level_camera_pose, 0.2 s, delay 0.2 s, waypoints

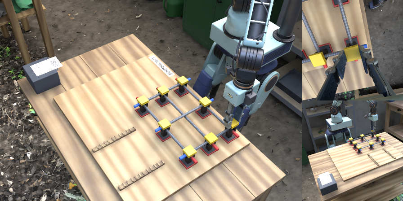R 287 926 763, 0 100 0, 82 0 58, 33. Base. Camera 1893, 0 73 68, 100 0 0
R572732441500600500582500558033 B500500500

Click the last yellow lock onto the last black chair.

R572740441500600500582500558000
